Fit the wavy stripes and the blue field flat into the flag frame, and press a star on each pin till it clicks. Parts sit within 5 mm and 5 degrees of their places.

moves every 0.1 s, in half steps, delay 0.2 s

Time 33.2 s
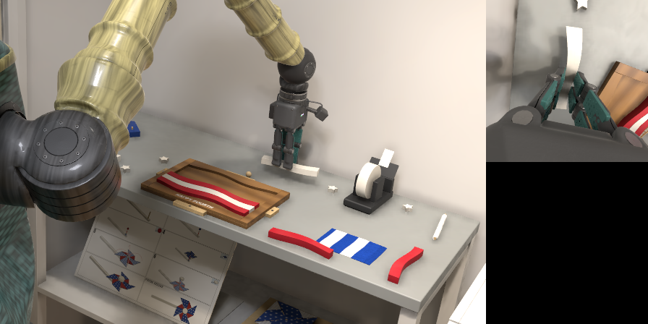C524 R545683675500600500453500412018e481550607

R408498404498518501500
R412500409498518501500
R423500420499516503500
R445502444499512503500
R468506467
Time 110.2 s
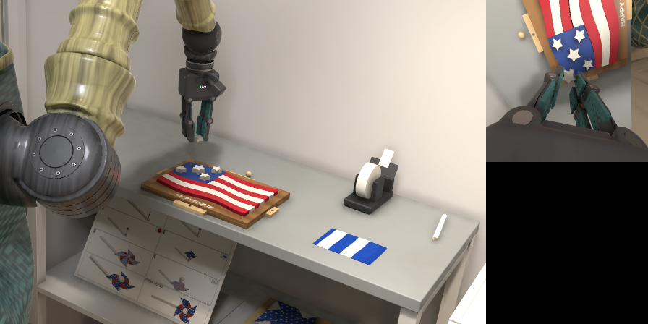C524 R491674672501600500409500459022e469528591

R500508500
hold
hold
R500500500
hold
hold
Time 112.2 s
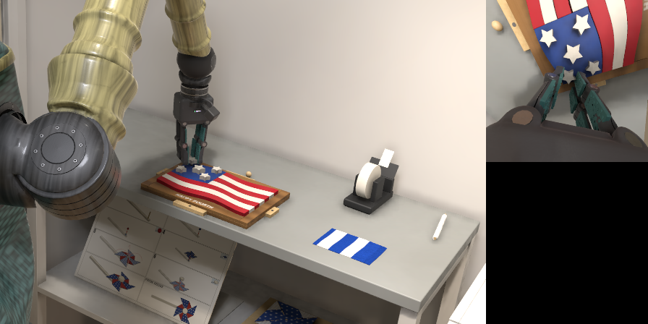C524 R490687672500600500409500459022e470536598

Re500502500
hold
hold
hold
hold
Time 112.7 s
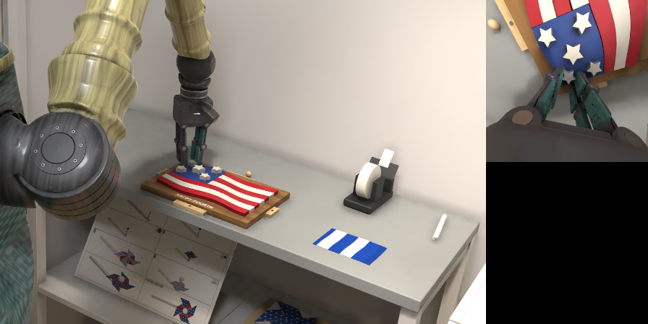C524 R490688672500600500409500459022e471537599

hold
R500504500
R500508500
R500510500
R500514500
R500516500500500500500
R500518500
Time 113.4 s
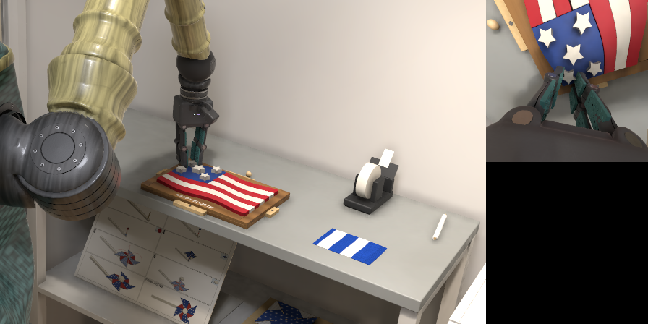C524 R490689672500600500409500459022e470538599

hold
R500516500
R500510500
R500504500
R500498500
R500494500
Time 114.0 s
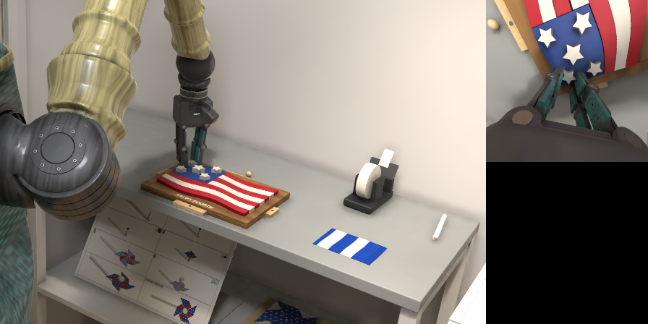C524 R490689672500600500409500459022e470538599

R500492500
hold
hold
hold
hold
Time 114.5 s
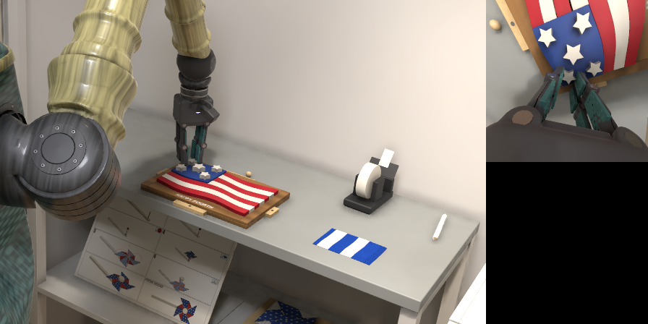C524 R490688672500600500409500459022e470537599

hold
hold
R499504498
R499508498500500500510
R500506500500500500506
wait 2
R497500499
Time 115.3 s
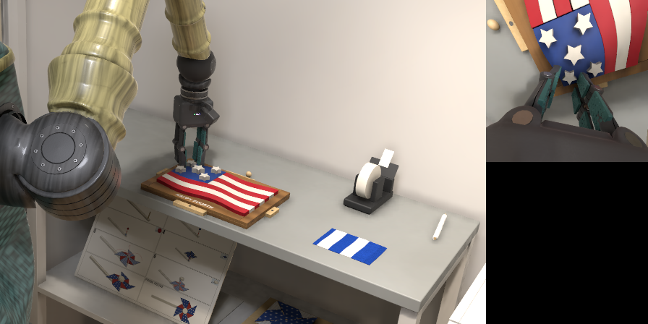C524 R490689672500600500409500459029e470538599

R497492493
R496480484
R492454462e494456462
R487430443500500500540e490434440
R485416433500500500540e485426427
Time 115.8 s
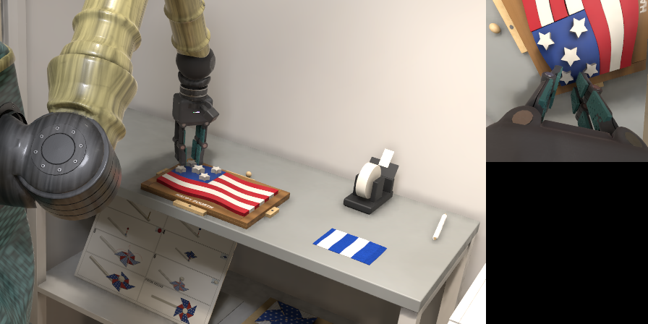C524 R489686670500600500409500459028e470536598

R487412437500500500540e482430423
R490416457498502501540e483442432
R494424479498502501540e486456445
R499450492498500501532e492476469
R499476498e497490486
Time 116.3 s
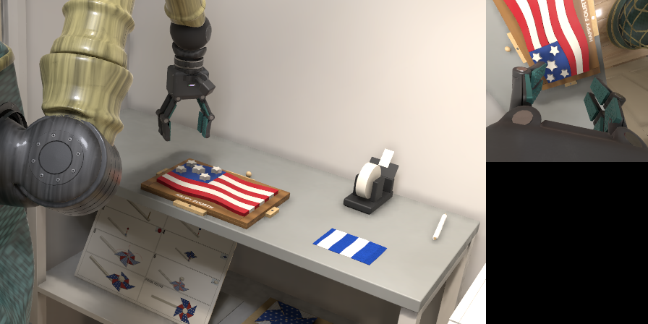C524 R486664656500600501408500460091e466518579

Re499498498
hold
hold
hold
hold
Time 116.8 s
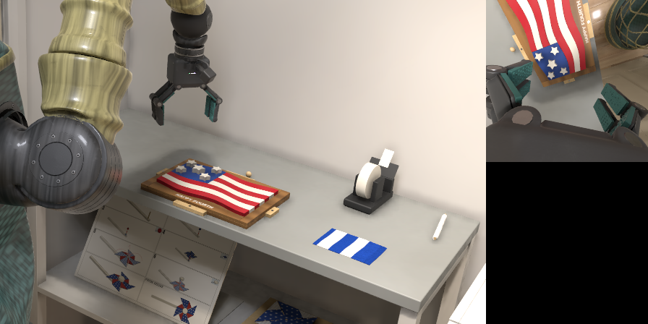C524 R486659655500600500408500460112e465514575

hold
hold
hold
hold
hold
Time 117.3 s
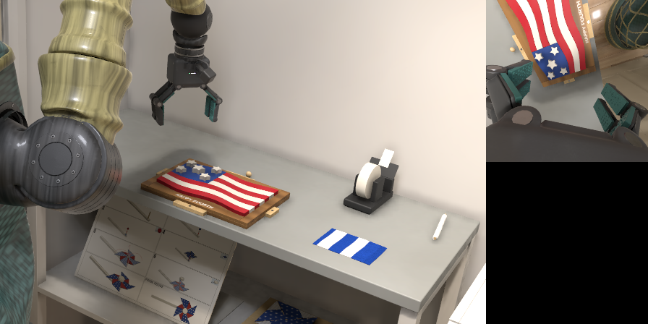C524 R486659655500600500408500460112e465515575

hold
hold
hold
hold
hold
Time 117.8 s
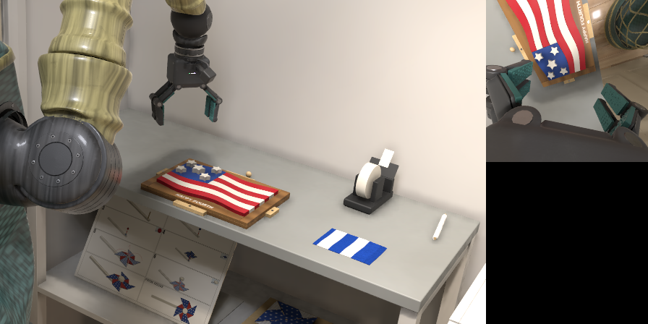C524 R486659655500600500408500460112e465515575

done
